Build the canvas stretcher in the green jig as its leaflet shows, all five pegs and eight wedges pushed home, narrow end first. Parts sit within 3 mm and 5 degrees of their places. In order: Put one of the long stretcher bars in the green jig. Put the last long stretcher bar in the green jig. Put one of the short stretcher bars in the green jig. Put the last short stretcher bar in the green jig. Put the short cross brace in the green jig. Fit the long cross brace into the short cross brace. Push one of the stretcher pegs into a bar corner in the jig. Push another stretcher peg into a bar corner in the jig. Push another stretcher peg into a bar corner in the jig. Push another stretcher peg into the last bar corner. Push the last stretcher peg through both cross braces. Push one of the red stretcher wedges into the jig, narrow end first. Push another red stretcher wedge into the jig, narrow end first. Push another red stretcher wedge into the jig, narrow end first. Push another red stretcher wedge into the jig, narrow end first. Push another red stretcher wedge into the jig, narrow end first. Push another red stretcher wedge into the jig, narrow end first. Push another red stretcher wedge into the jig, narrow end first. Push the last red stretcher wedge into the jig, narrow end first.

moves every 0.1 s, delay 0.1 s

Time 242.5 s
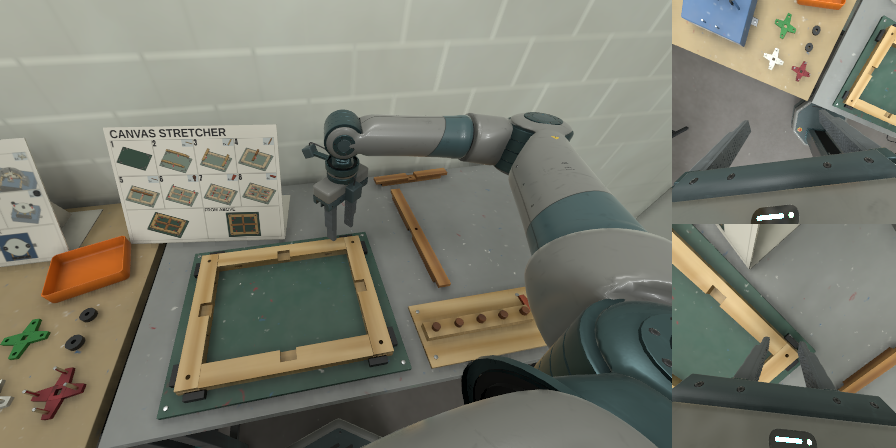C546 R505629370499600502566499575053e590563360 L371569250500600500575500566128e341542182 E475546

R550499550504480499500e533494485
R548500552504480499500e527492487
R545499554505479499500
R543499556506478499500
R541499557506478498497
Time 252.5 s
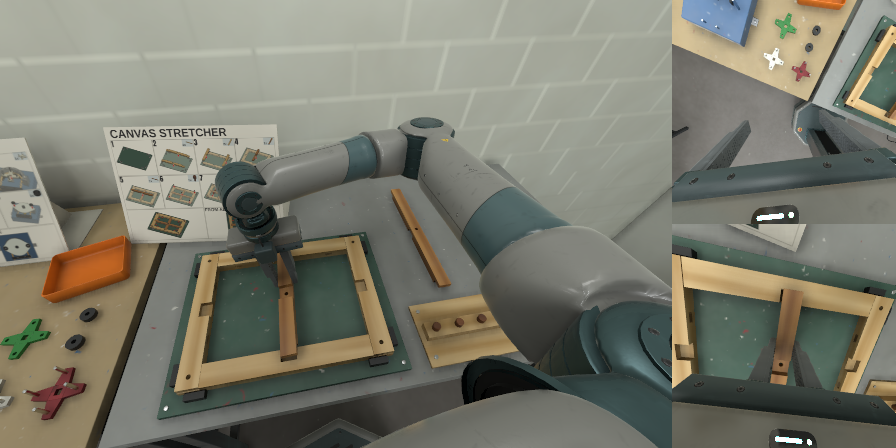C546 R472634334512599502598488518029e542568366 L372569250500600500575500566128e341542182 E475546

R501506500
R501504500
R500503499
R500502498
R499501499
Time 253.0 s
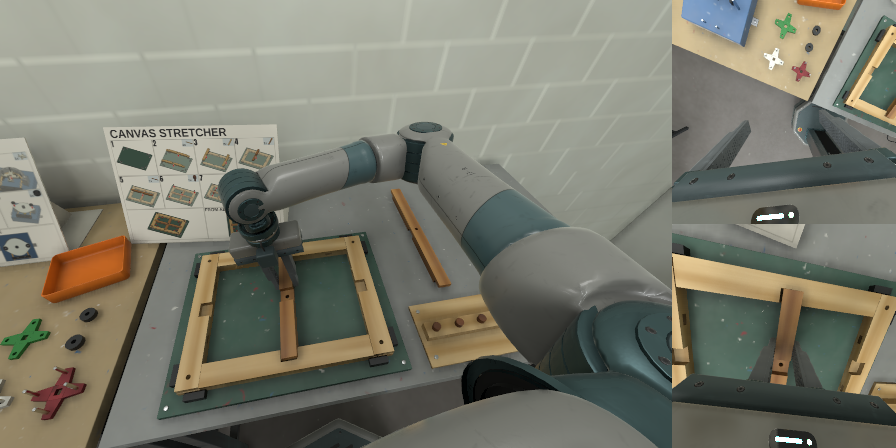C546 R472637334512599502598488517029e542570366 L372569250500600500575500566128e341542182 E475546

R498500500
R498501500500500501500
R499501499500500503500
R500502499499500506500
R501503499499500509500
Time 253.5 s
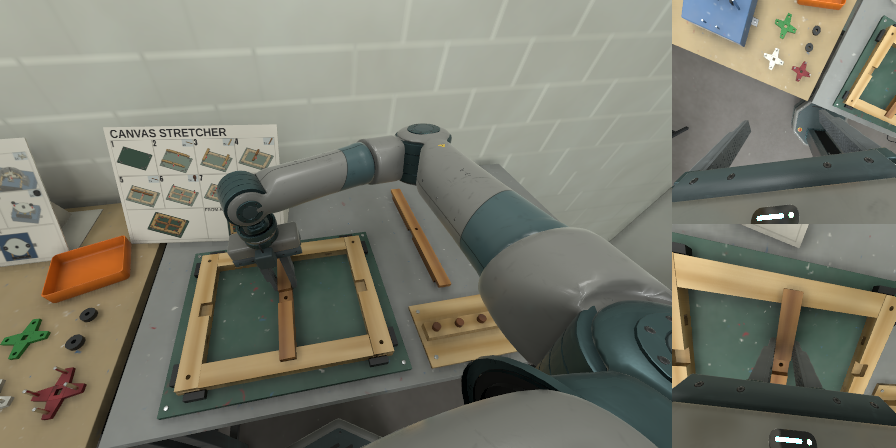C546 R471638334511599502598489518029e542571366 L372569250500600500575500566128e341542182 E475546

R502503500499500509500
R503503500499500507500
R503503500499500504500
R502503499
hold
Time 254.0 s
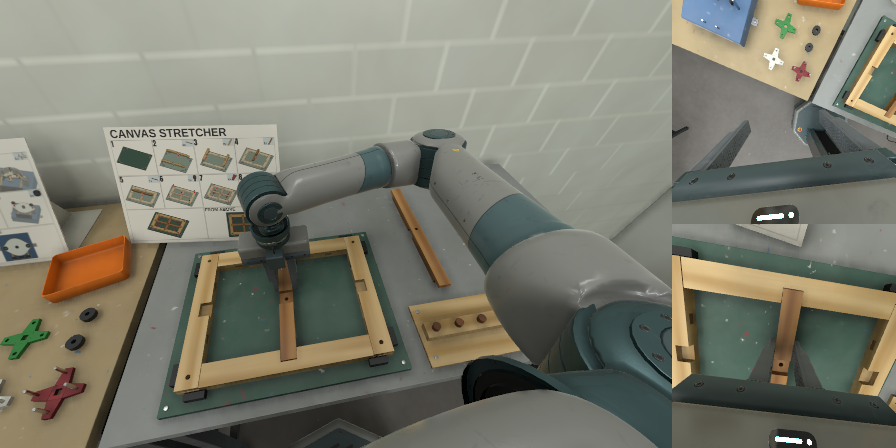C546 R471639334500600500598500518029e550574366 L372569250500600500575500566128e341542182 E475546

hold
hold
hold
R501500500500500500514
hold
hold
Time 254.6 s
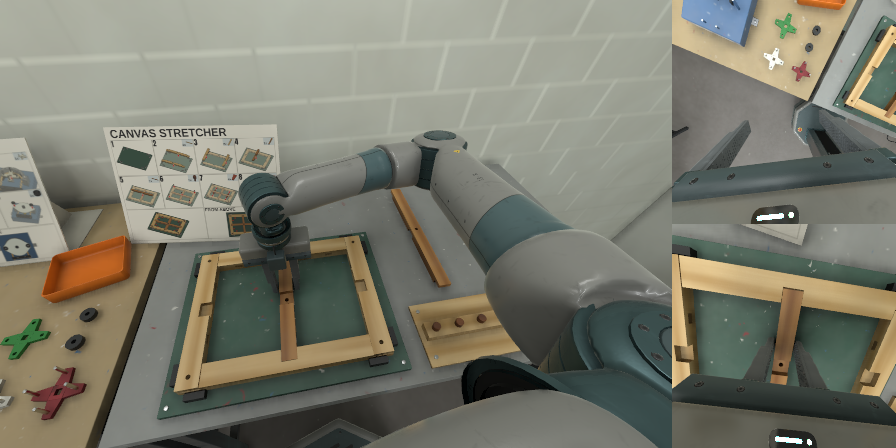C546 R471640334500600500598500518043e550574365 L372569250500600500575500566128e341542182 E475546

hold
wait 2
R501484499
R503470500
R510465505
R521472512e522480503
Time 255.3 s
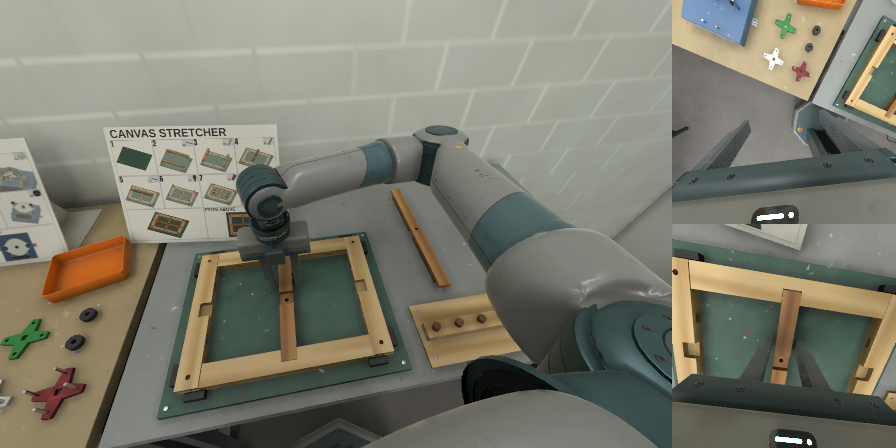C546 R471634334500600500598500518043e550572366 L372569250500600500575500566128e341542182 E475546

R536483522e542485501
R548492529e558489498
R556497534
R558499535
R558499535
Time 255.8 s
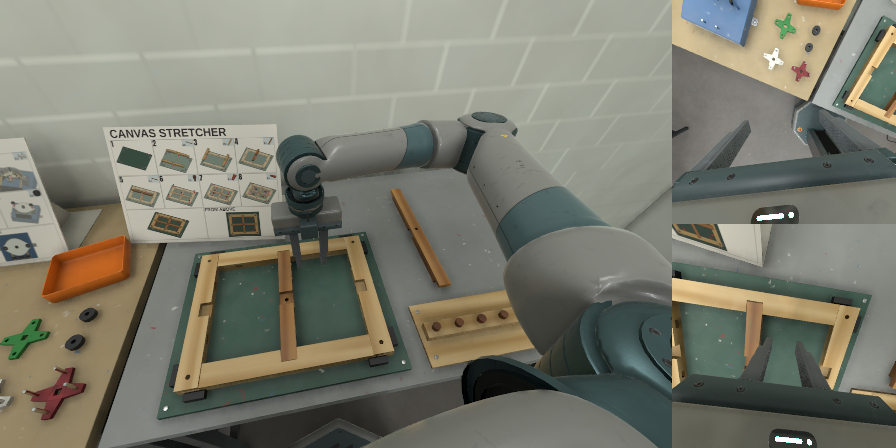C546 R488629345499600500598501518043e568565366 L372569250500600500575500566128e341542182 E475546

R558500534
R558500535
R558499535
R558499536
R558499535500500500503e549493475
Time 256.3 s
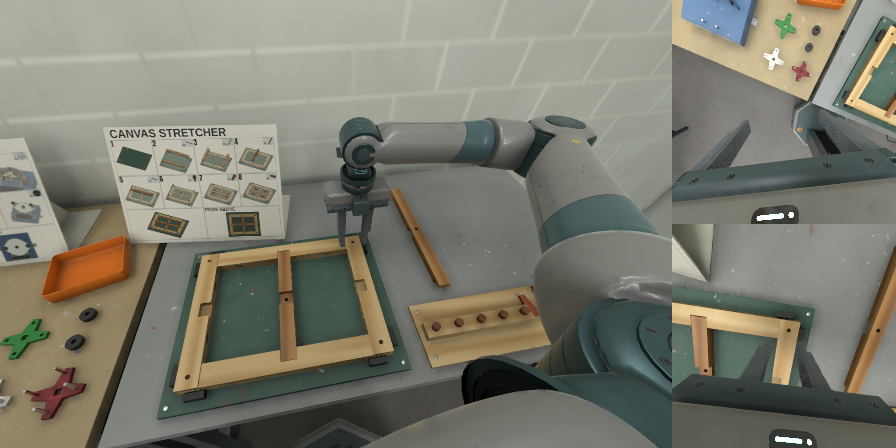C546 R513629361499600500598501518043e595564358 L371569250500600500575500566128e341542182 E475546

R558500535e544492475
R558499535e540493475
R557499535e535495476
R557500535e533495476
R556502534e527495479
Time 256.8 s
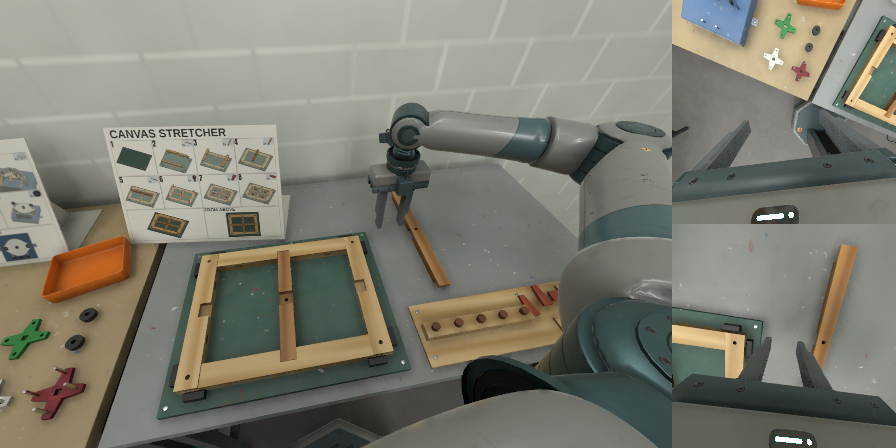C546 R537629376499600499598501518046e615561347 L371570250500600500575500566128e341542182 E475546

R552506532
R538513523
R523520514
R511517506
hold
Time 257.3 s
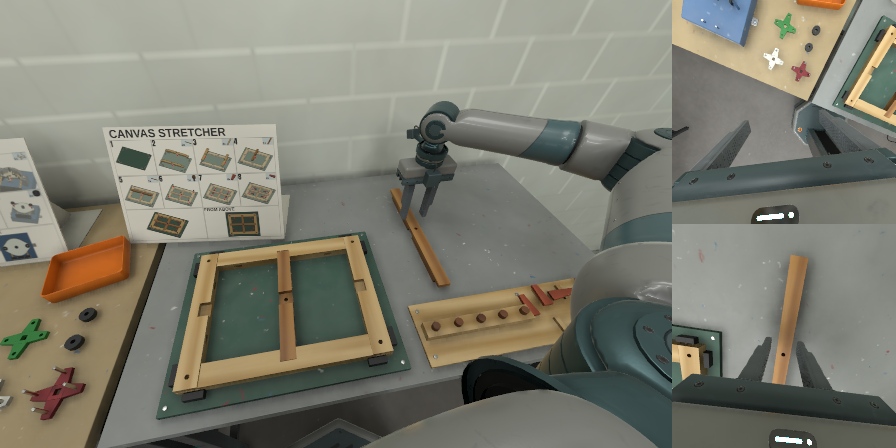C546 R554634387499600499598501518046e624560339 L371569250500600500575500566128e340542182 E475546

hold
hold
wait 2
R500499499
R499499499
hold
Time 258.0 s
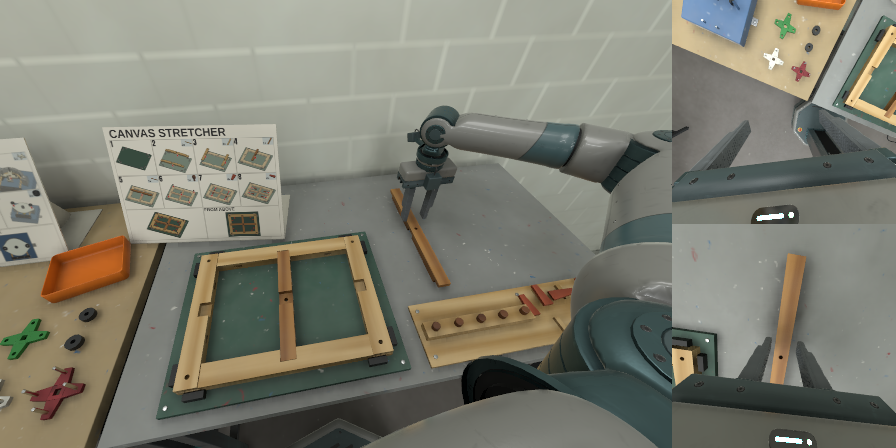C546 R555635388500600500598500518046e625561339 L371569250500600500575500566128e341542182 E475546

R499499499
hold
hold
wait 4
R500506499
R500514499
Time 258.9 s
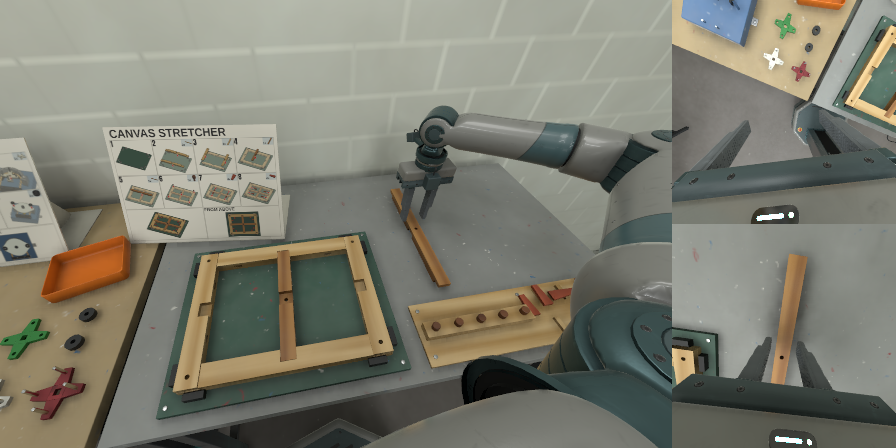C546 R554635388500600500598500518046e624561339 L371569250500600500575500566128e341542182 E475546

R501520499
R501520499
R501514499
hold
hold
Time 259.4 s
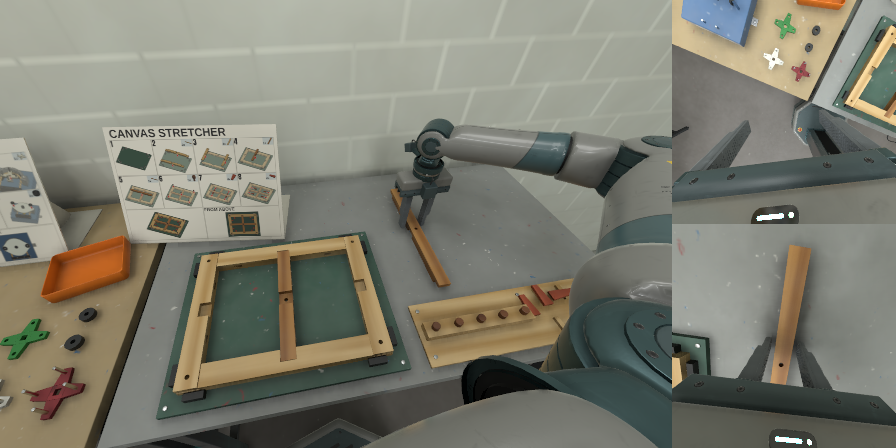C546 R554643388500600500598500518046e624563339 L371569250500600500575500566128e341542182 E475546

hold
R500499499500500500460
R500499499500500500460
R500499499500500500462
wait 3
R500484499
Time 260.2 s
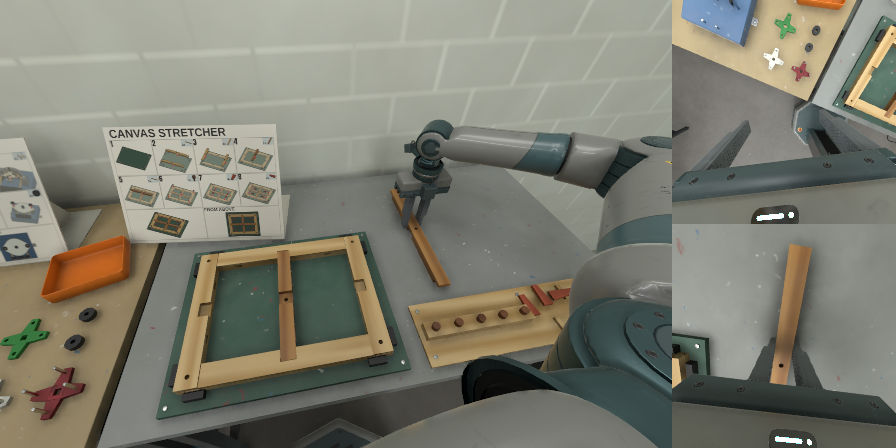C546 R554643387500600500598500518029e624563339 L371569250500600500575500566128e341542182 E475546

R500469498
R498459491500497500500
R496460481500494500500
R491472464500487499500
R486485450500481499500e506493495
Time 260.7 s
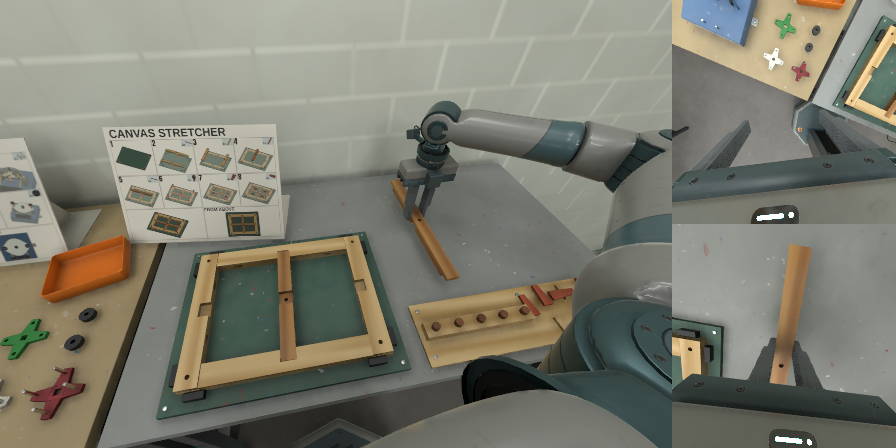C546 R553630384500600500597500522029e625560338 L371569250500600500575500566128e341542182 E475546

R479495444499477500500
R472498446498476500500
R463499453498476500500
R456499459497475500500
R449499465497475500500
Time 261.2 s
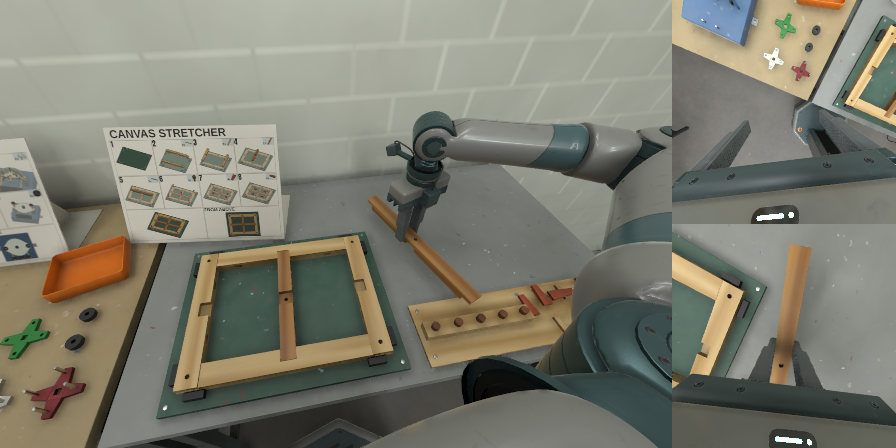C546 R542628362500600500584500554029e625559339 L371569250500600500575500566128e340542182 E475546

R446499469497476500500e453505535
R444499471497476501500e447504535
R444499471497476501500
R444499471497476501500
R444499471497476501500
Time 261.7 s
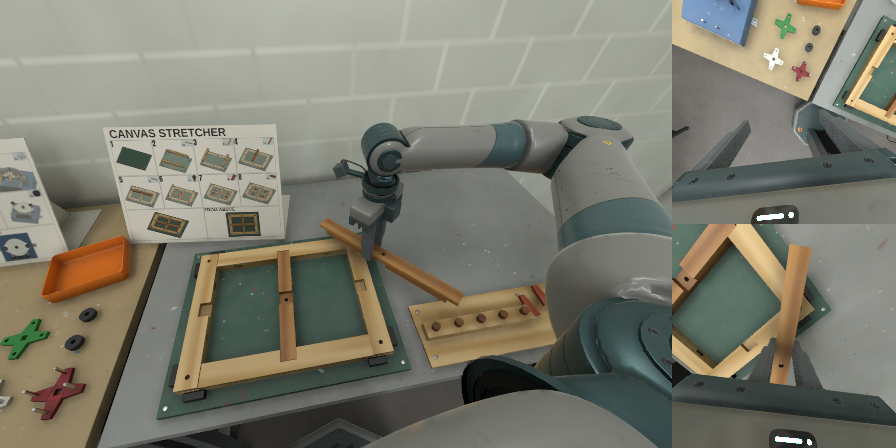C546 R518628349501600496559503580029e605562353 L371569250500600500575500566128e341542182 E475546

R444499472497476502500
R444499472497476502500
R444499472497476502500
R444499471498476502500e431504514
R444499471498476502500e433501511
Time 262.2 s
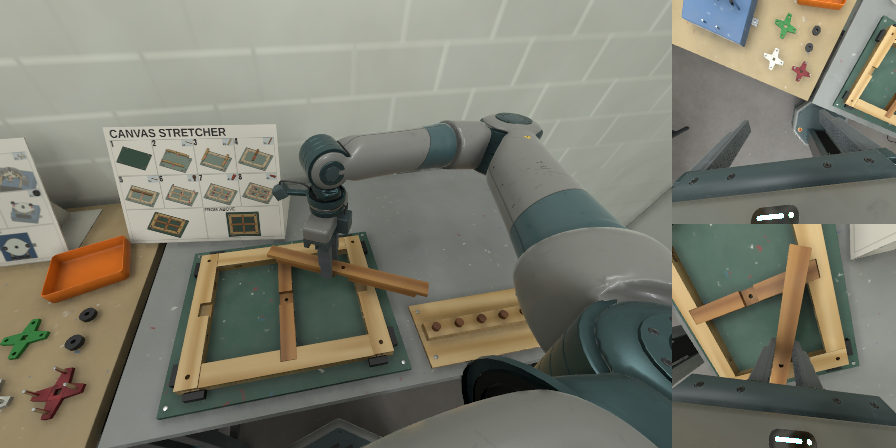C546 R494628337502600492527507596029e578565364 L371569250500600500575500566128e341542182 E475546

R445499472498476502500
R445499472497476503500
R447500473497477503500
R458508478498481503500
R472515485499487502500
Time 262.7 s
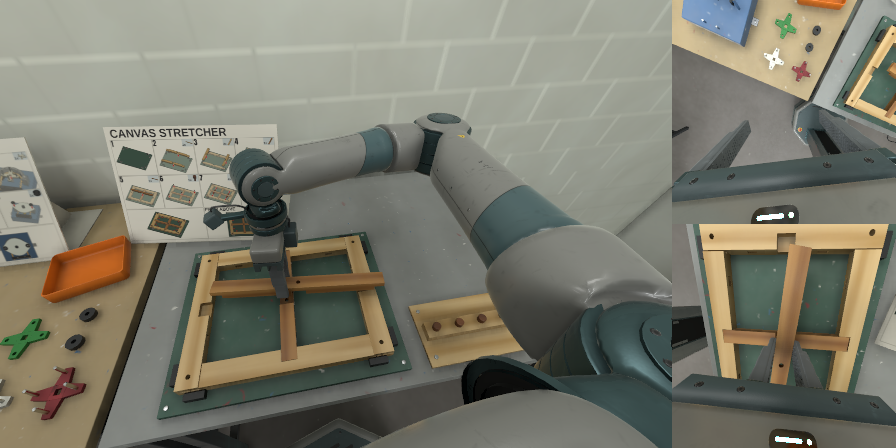C546 R470629325502599489491511599029e549566367 L372569250500600500575500566128e341542182 E475546

R486514492
hold
R500502499
hold
hold
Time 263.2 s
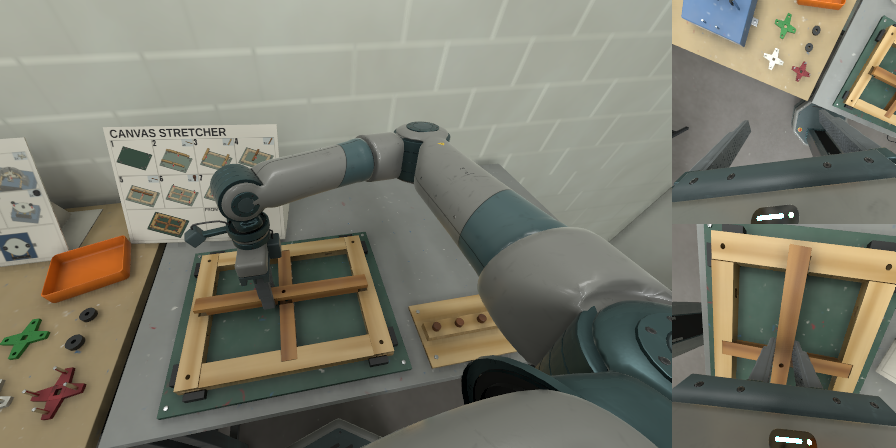C546 R464633323502599488483512598029e540570365 L372569250500600500575500566128e341541182 E475546

hold
hold
hold
R503499500
hold
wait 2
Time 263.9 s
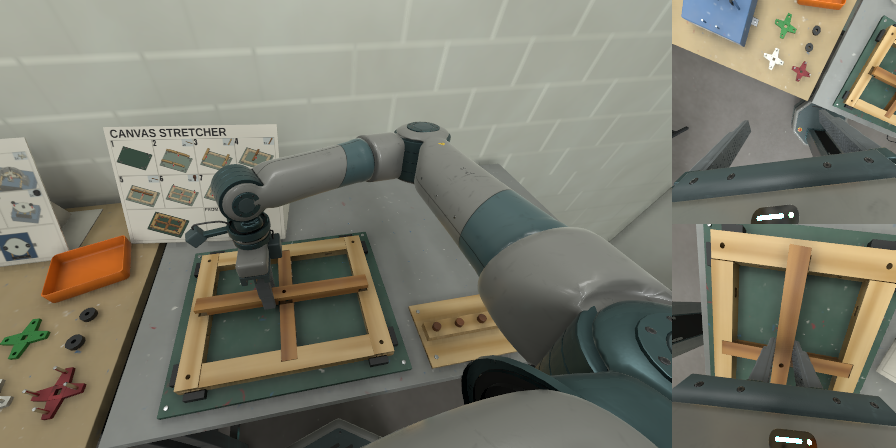C546 R465633323502599488483512598029e541570366 L372569250500600500575500566128e341542182 E475546

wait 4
R501502500499500500500
R501506500
R501508500
R501508500
R501506500
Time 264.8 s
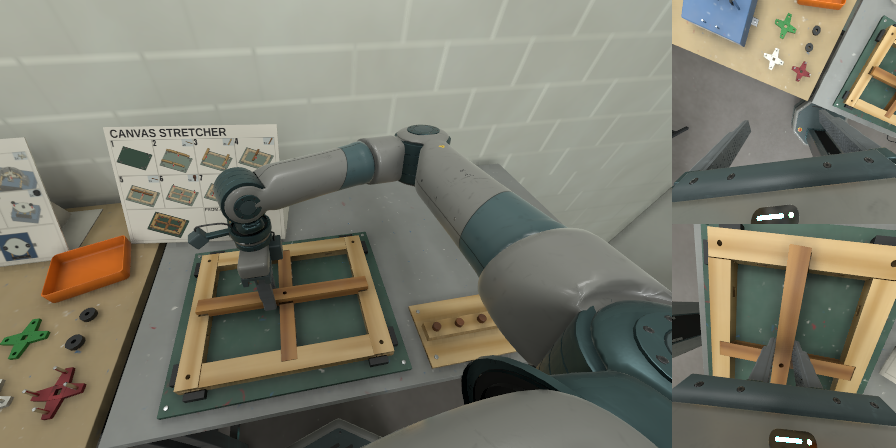C546 R465635323502599487483513598029e541571365 L372569250500600500575500566128e341542182 E475546

R501505499
R501503500
R501502501
hold
R502500502
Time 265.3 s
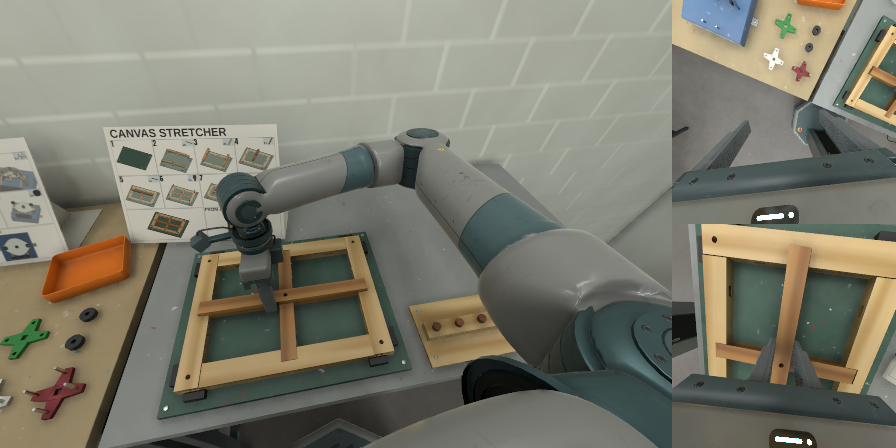C546 R464637323502599488483513598029e541573365 L372569250500600500575500566128e341542182 E475546

R501500502501500500500
R501501502502500501500
R501503501506500501500
R501503501508500502500
R501503500509500501500
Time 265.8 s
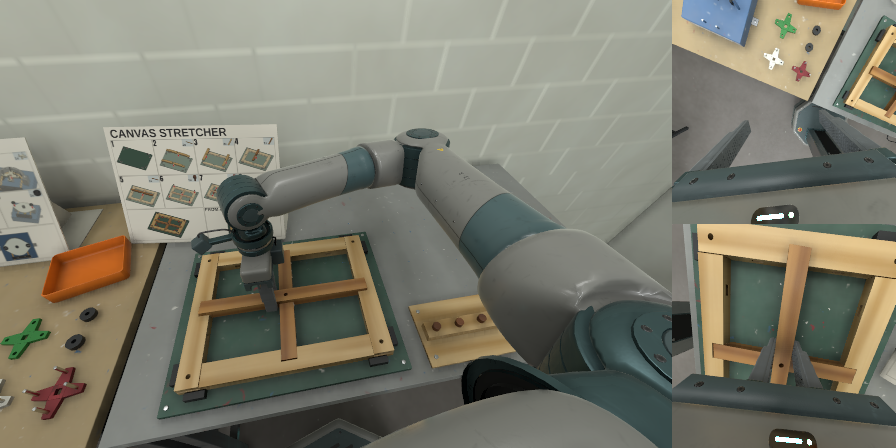C546 R464638324501600491482509598029e541573365 L372569250500600500575500566128e341542182 E475546

R501503498507500501500
R501503498
R501503499
hold
hold
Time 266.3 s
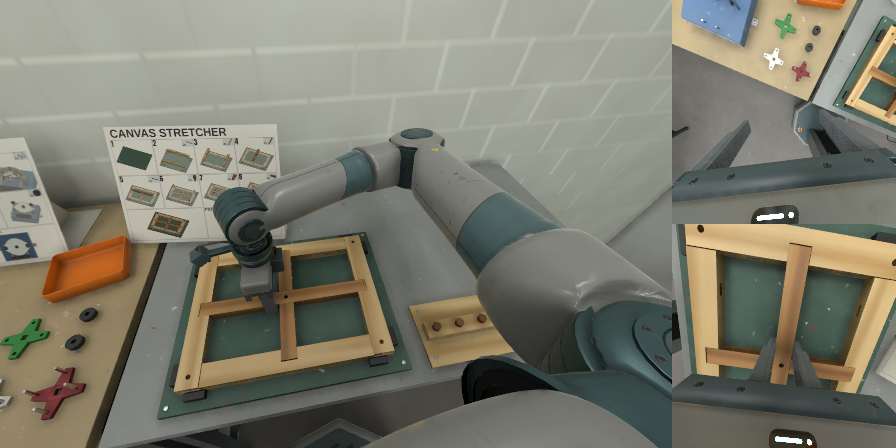C546 R464640324500600499482501598029e539573365 L372569250500600500575500566128e341542182 E475546

hold
hold
R502501499500500500514
hold
hold
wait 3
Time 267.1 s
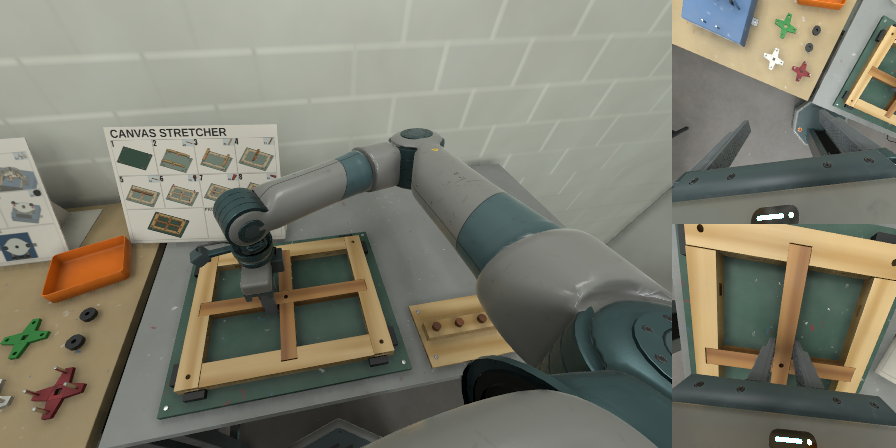C546 R464640324500600499482501598044e539573365 L372569250500600500575500566128e341542182 E475546

hold
hold
R501483500
R502468500
R507460503
